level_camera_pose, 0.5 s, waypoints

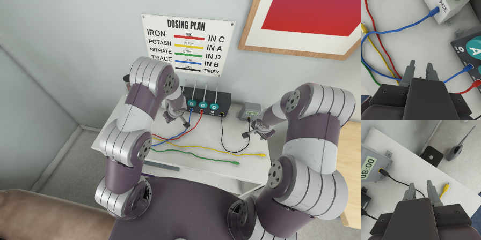R 417 671 389, 34 92 21, 52 0 -86, 32. L -55 670 489, -21 92 32, 83 0 55, 32. Base. Camera 752, 0 81 59, 100 0 0
R604668347534592521552500414032 L486668372479592532583500555032 B500500500

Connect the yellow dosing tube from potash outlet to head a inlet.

R605670329542591504509500400032 L439670364468593519553501585032
